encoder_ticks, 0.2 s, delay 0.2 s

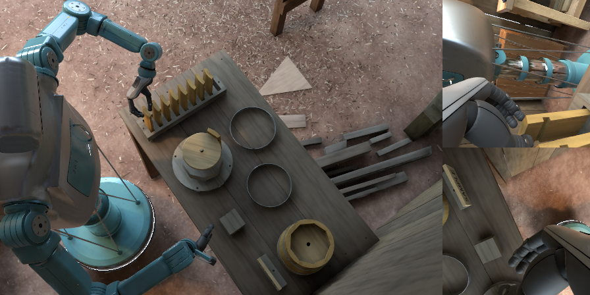R joints 29 40 -21 104 60 -86 156, 505 -230 230, 55 72 -42, -26 -33 -91, 29, tips 15 24 124, 21 69 125, 4 69 125. L joints 17 63 -36 105 113 -79 -141, 298 245 161, 25 -52 -82, 86 51 -7, 22, tips 15 -28 124, 21 -65 125, 4 -65 125. Torso joints 426. Base. Camera 498 -487 1683, 4 35 -94, 100 -8 2
2374,2504,1813,3232,2735,1070,3822,29,15,24,124,21,69,125,4,69,125,2246,2767,1640,3242,3333,1148,441,22,15,-28,124,21,-65,125,4,-65,125,426,0,0,2048

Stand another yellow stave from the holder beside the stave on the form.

2374,2504,1813,3232,2735,1069,3822,30,15,24,125,22,69,125,4,69,125,2246,2755,1634,3225,3324,1146,431,22,15,-28,124,21,-66,125,4,-65,125,426,0,0,2048
